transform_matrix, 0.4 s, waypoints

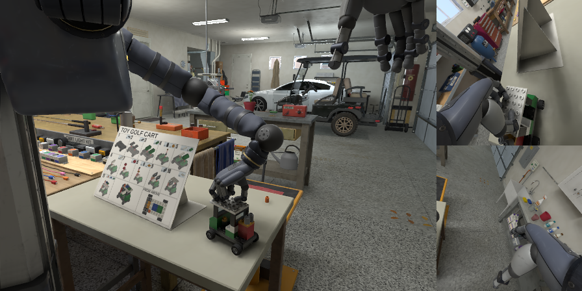R 443 -316 485, 0 0 -100, 100 0 0, 96, tips 15 -12 123, 21 106 124, 4 106 125, -13 107 122, -28 104 102. L 381 2 114, 1 0 -100, 92 -38 1, 16, tips 18 -25 107, 17 -67 108, 6 -45 63, -10 -43 56, -22 -42 51. Base. Camera 83 -595 458, 39 89 -25, 92 -40 1
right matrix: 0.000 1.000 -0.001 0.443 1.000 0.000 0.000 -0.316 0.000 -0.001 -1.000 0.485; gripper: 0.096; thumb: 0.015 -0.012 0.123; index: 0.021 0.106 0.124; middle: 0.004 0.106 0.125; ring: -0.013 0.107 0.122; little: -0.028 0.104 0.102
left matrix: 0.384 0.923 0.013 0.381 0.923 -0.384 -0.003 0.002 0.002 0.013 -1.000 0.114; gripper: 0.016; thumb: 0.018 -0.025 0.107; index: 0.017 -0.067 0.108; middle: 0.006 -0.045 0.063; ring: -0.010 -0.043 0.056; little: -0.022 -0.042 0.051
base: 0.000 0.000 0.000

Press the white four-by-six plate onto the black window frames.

right matrix: 0.000 1.000 0.000 0.442 1.000 0.000 0.001 -0.316 0.001 0.000 -1.000 0.485
left matrix: 0.384 0.923 0.014 0.380 0.923 -0.384 -0.004 0.002 0.002 0.015 -1.000 0.115; gripper: 0.021; thumb: 0.018 -0.021 0.108; index: 0.017 -0.071 0.108; middle: 0.006 -0.044 0.063; ring: -0.011 -0.042 0.056; little: -0.021 -0.041 0.052
